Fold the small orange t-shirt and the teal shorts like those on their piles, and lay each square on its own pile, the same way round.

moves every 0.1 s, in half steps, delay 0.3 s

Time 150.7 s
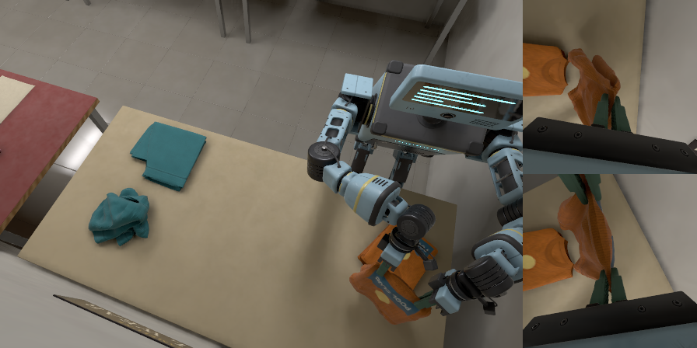C563 R574742288481590460437458434007e536714366 L596742267461590480437458435007e674720323

hold
hold
hold
hold
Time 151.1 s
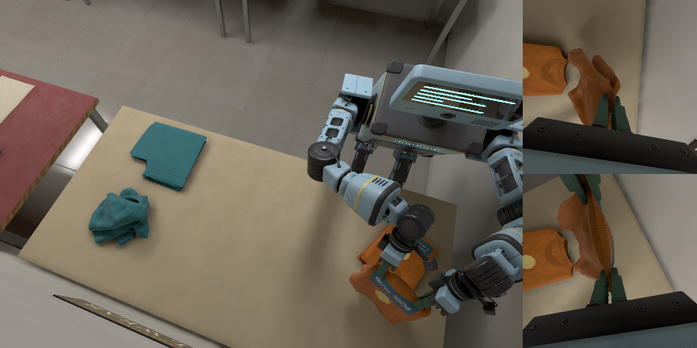C563 R574742288481590460437458434007e536714366 L596742267461590480437458435007e674720323

hold
hold
hold
hold
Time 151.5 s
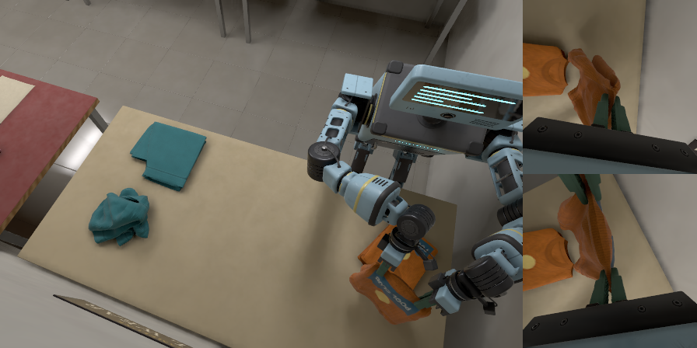C563 R574742288481590460437458434007e536714366 L596742267461590480437458435007e674720323

hold
hold
hold
hold
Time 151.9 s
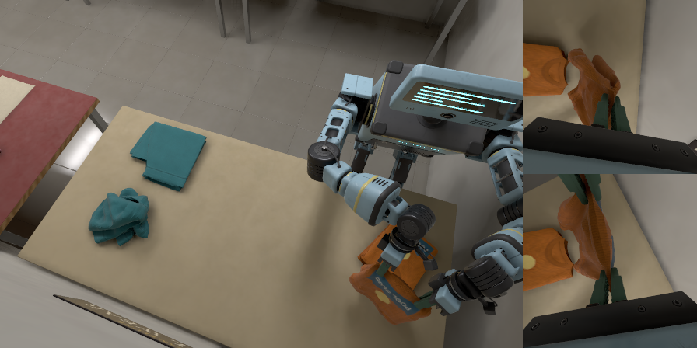C563 R574742288481590460437458434007e536714366 L596742267461590480437458435007e674720323

hold
hold
hold
hold
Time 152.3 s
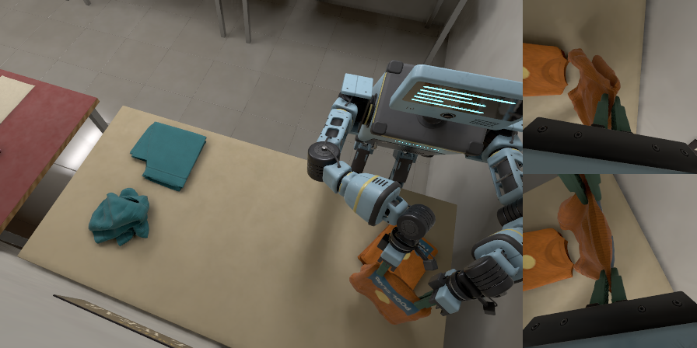C563 R574742288481590460437458434007e536714366 L596742267461590480437458435007e674720323

hold
hold
hold
hold
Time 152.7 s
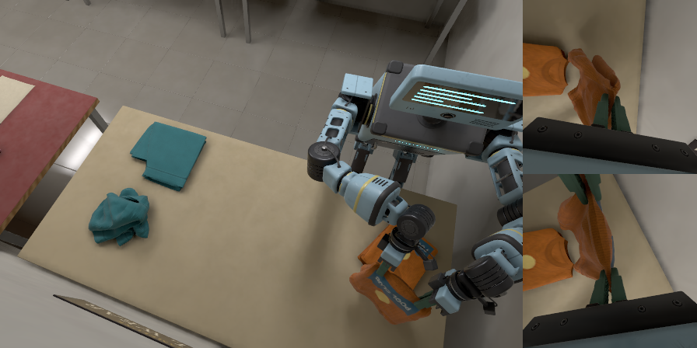C563 R574742288481590460437458434007e536714366 L596742267461590480437458435007e674720323

hold
hold
hold
hold
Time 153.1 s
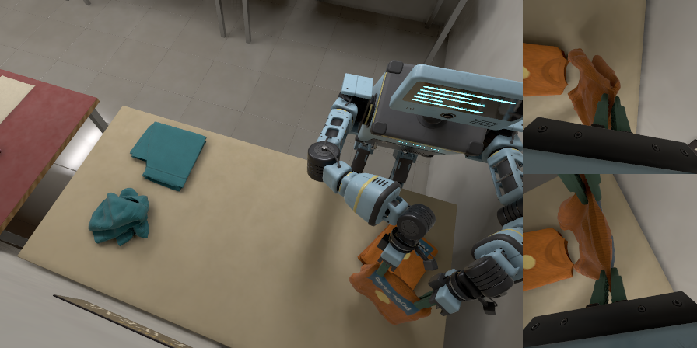C563 R574742288481590460437458434007e536714366 L596742267461590480437458435007e674720323

hold
hold
hold
hold
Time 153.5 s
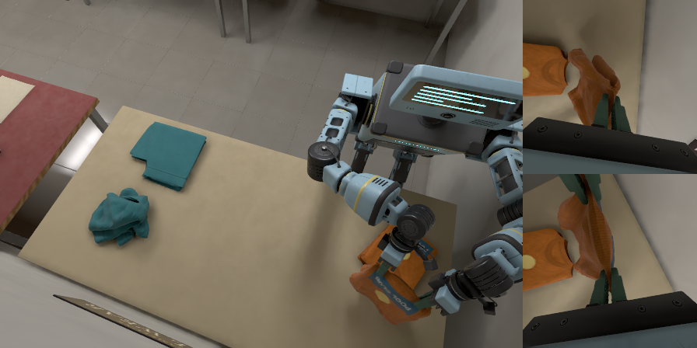C563 R574742288481590460437458434007e536714366 L596742267461590480437458435007e674720323

hold
hold
hold
hold
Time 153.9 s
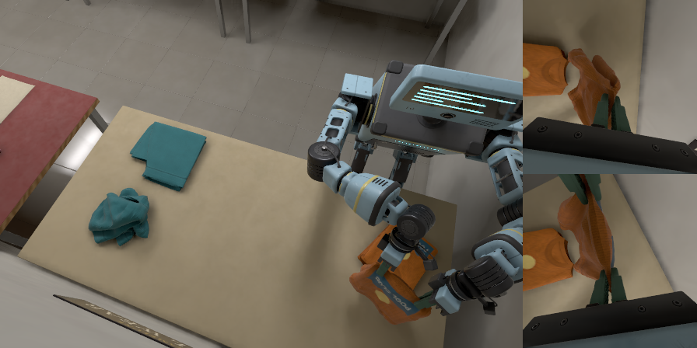C563 R574742288481590460437458434007e536714366 L596742267461590480437458435007e674720323

hold
hold
hold
hold
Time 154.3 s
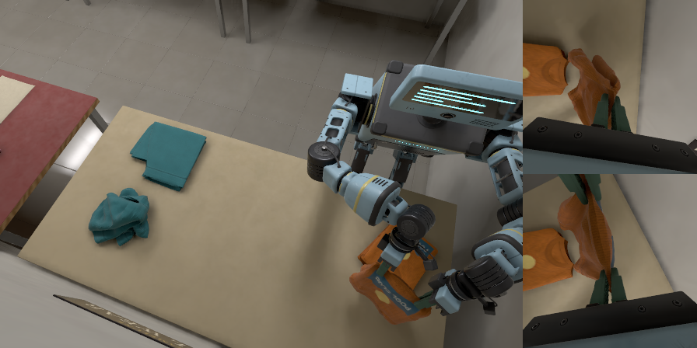C563 R574742288481590460437458434007e536714366 L596742267461590480437458435007e674720323

hold
hold
hold
hold
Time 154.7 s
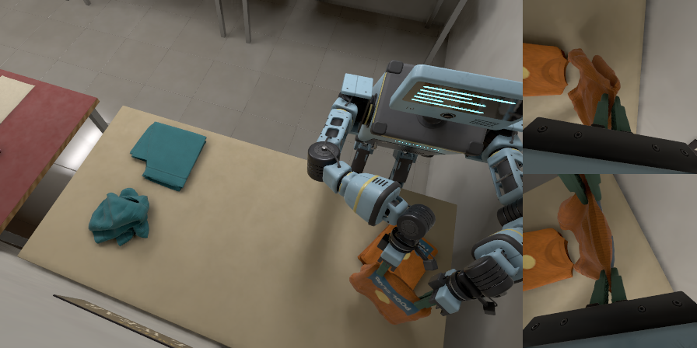C563 R574742288481590460437458434007e536714366 L596742267461590480437458435007e674720323

hold
hold
hold
hold
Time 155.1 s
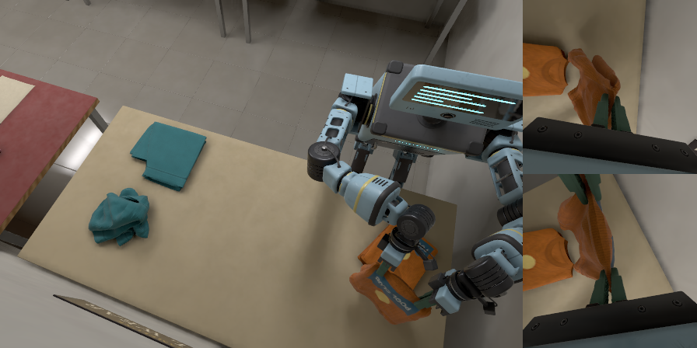C563 R574742288481590460437458434007e536714366 L596742267461590480437458435007e674720323

hold
hold
hold
hold
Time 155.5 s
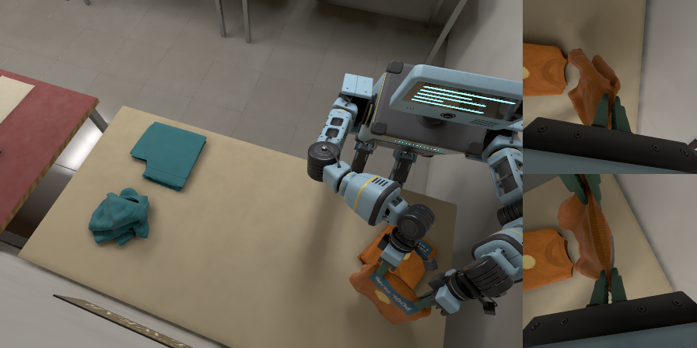C563 R574742288481590460437458434007e536714366 L596742267461590480437458435007e674720323

hold
hold
hold
hold
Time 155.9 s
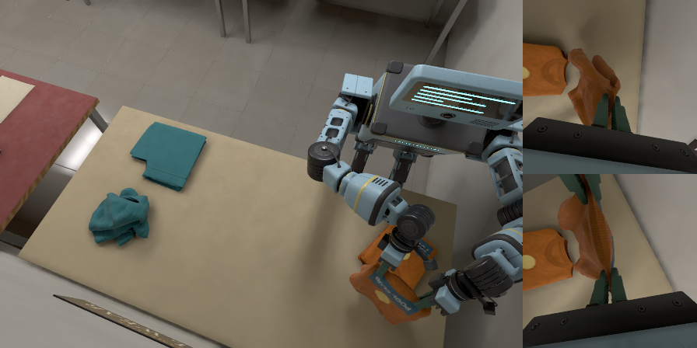C563 R574742288481590460437458434007e536714366 L596742267461590480437458435007e674720323

hold
R490504494 L492502496
R480508490 L482506490
R470514485 L470512485
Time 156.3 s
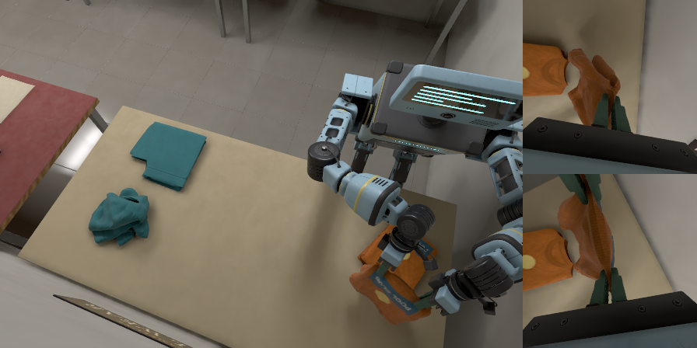C563 R574742288481590460437458434007e536714366 L596742267461590480437458435007e674720323

R466518483 L464518483
R470528487 L470528487
R482536492 L482536492
R500540502 L500538500
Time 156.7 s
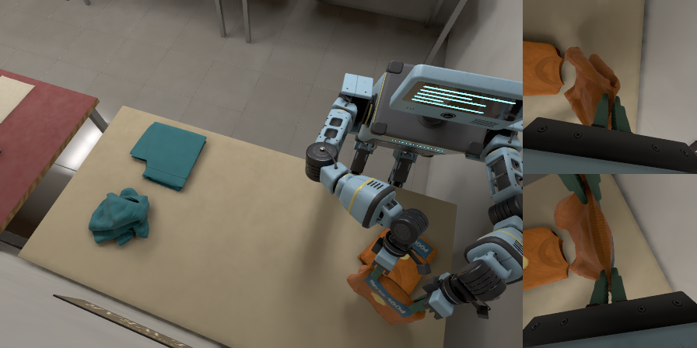C563 R570744286481590460437458434007e535715366 L593744265461590480437458435007e668720324

R512536514 L512536512
R522528524 L524528522
R529518530 L531520529e570516481
R533514533 L533514533
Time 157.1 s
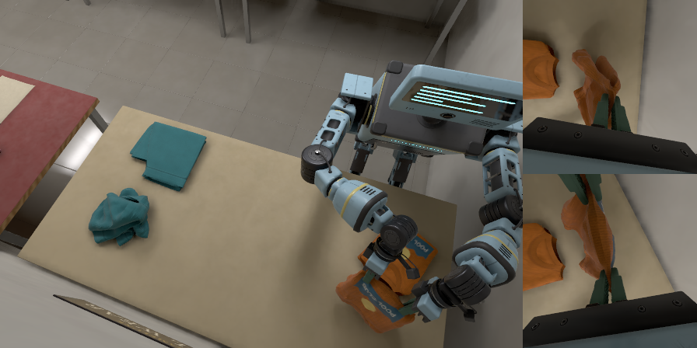C563 R567752285481590460438458434007e532719366 L589752263461590480437458435007e664723325

R533514533 L535514535500500498500
R531514533 L535514535
R531512535 L533512533
R533510535 L533510533
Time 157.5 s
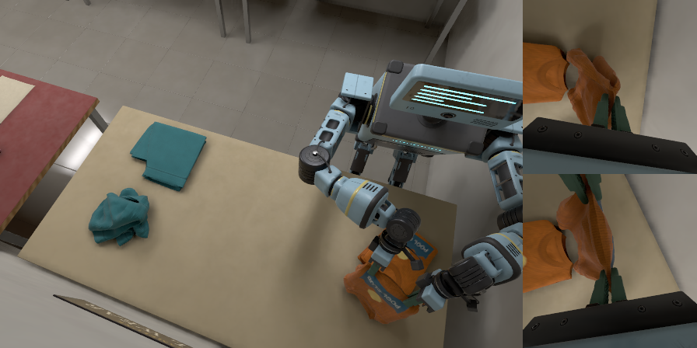C563 R573756292481590460438458434007e530721367 L595756270461590479437457435007e678728321

R533510533 L533510535
R533510533 L533510533
R533512533 L533512533
R500500498 L502500498500500500500
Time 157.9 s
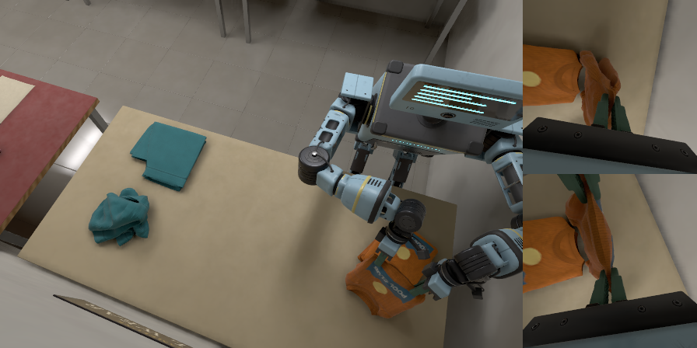C563 R579759298481590460437458434007e530722367 L602759277461590479437458435007e690731319

hold
hold
hold
hold
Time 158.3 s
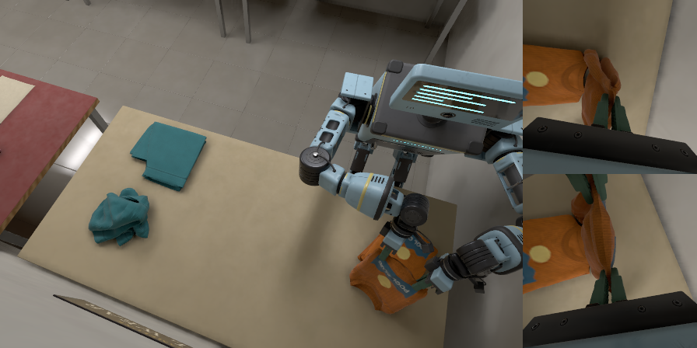C563 R583760302481590460437458435007e530723366 L605760281461590479437458435007e695732319

hold
hold
hold
hold
